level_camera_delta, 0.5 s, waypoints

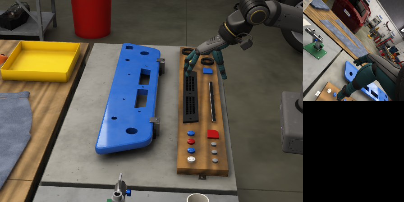R 156 620 1211, 0 100 0, -98 0 18, 81, tips 13 -10 103, 18 89 104, 3 90 105. Base. Camera 969, 1 50 86, 100 -2 0

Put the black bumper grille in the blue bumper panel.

R498501500500500500500 B601449565
